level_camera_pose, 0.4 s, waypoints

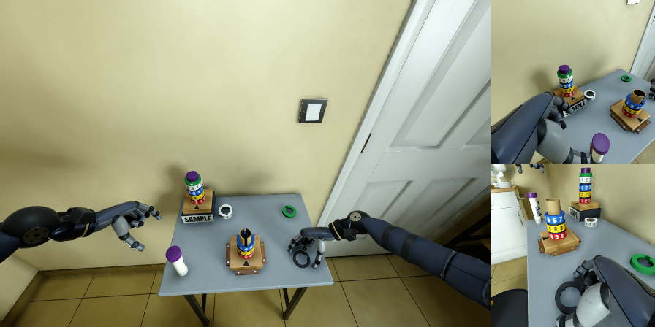R 197 669 291, -37 79 -49, -80 0 60, 50, tips 15 3 124, 15 91 126, 6 44 75, -10 41 66, -22 39 59. L -263 469 273, 50 86 -8, -15 -1 -99, 51, tips 15 -2 125, 15 -92 126, 6 -44 74, -10 -40 66, -22 -39 60. Base. Camera 685, 0 64 77, 100 0 0
R549667323463579451420500560050t500500500i500500500m500500500r500500500l500500500 L434617318550586492485499401051t500500500i500500500m500500500r500500500l500500500 B500500500

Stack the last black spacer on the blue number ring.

R549667323463579451420500560028t500516500i500484500r500500499
